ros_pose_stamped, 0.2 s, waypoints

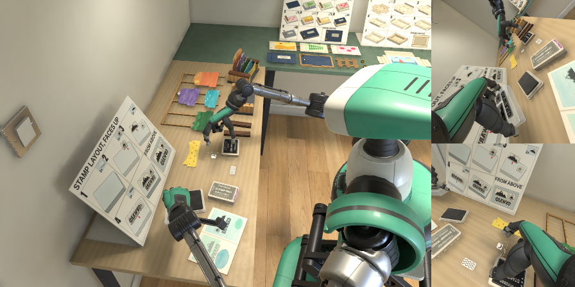R 572 -147 83, -26 36 -89, 94 32 -14, 82, tips 15 -1 124, 24 95 126, 6 96 126, -10 40 66, -22 39 59. L 582 192 85, 39 -11 -91, -38 88 -27, 61, tips 16 5 124, 15 -96 125, 6 -45 63, -10 -42 56, -22 -41 51. Base. Camera 262 630 878, 28 -66 -70, -92 -39 0
right_pose: {position: {x: 0.5718, y: -0.1467, z: 0.0826}, orientation: {x: -0.580, y: -0.782, z: -0.070, w: 0.219}}
right_gripper: {position: 0.0819}
right_thumb: {thumb_x: 0.0147, thumb_y: -0.0015, thumb_z: 0.1244}
right_index: {index_x: 0.0239, index_y: 0.0953, index_z: 0.1255}
right_middle: {middle_x: 0.0063, middle_y: 0.0956, middle_z: 0.1255}
right_ring: {ring_x: -0.0099, ring_y: 0.0404, ring_z: 0.0662}
right_little: {little_x: -0.0216, little_y: 0.0393, little_z: 0.0595}
left_pose: {position: {x: 0.5824, y: 0.1916, z: 0.0848}, orientation: {x: -0.220, y: 0.953, z: -0.097, w: 0.182}}
left_gripper: {position: 0.0608}
left_thumb: {thumb_x: 0.0159, thumb_y: 0.0054, thumb_z: 0.1244}
left_index: {index_x: 0.0154, index_y: -0.0962, index_z: 0.1254}
left_middle: {middle_x: 0.0064, middle_y: -0.0446, middle_z: 0.0631}
left_ring: {ring_x: -0.0100, ring_y: -0.0425, ring_z: 0.0560}
left_little: {little_x: -0.0217, little_y: -0.0415, little_z: 0.0512}
base: {forward: 0.0000, left: 0.0000, turn_left: 0.000}

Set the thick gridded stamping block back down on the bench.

right_pose: {position: {x: 0.5627, y: -0.1673, z: 0.0721}, orientation: {x: -0.586, y: -0.798, z: -0.045, w: 0.136}}
right_gripper: {position: 0.0822}
right_thumb: {thumb_x: 0.0147, thumb_y: -0.0023, thumb_z: 0.1243}
right_middle: {middle_x: 0.0063, middle_y: 0.0954, middle_z: 0.1255}
right_ring: {ring_x: -0.0099, ring_y: 0.0404, ring_z: 0.0663}
right_little: {little_x: -0.0214, little_y: 0.0394, little_z: 0.0595}
left_pose: {position: {x: 0.5863, y: 0.2177, z: 0.0681}, orientation: {x: -0.170, y: 0.969, z: -0.031, w: 0.177}}
left_gripper: {position: 0.0457}
left_thumb: {thumb_x: 0.0167, thumb_y: -0.0206, thumb_z: 0.1263}
left_index: {index_x: 0.0157, index_y: -0.0719, index_z: 0.1262}
left_middle: {middle_x: 0.0064, middle_y: -0.0446, middle_z: 0.0630}
left_ring: {ring_x: -0.0105, ring_y: -0.0420, ring_z: 0.0564}
left_little: {little_x: -0.0213, little_y: -0.0415, little_z: 0.0512}
